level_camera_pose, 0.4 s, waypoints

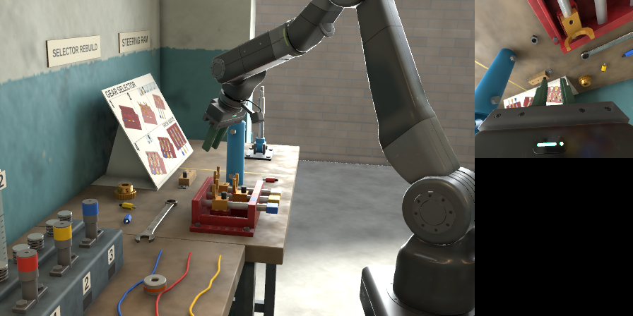R -58 333 1332, -37 89 25, -57 0 -82, 24. Base. Camera 477, 1 27 96, 100 -3 0
R486583583463589525443500418024 B500500500

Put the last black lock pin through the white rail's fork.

R469596605469587540421500439024
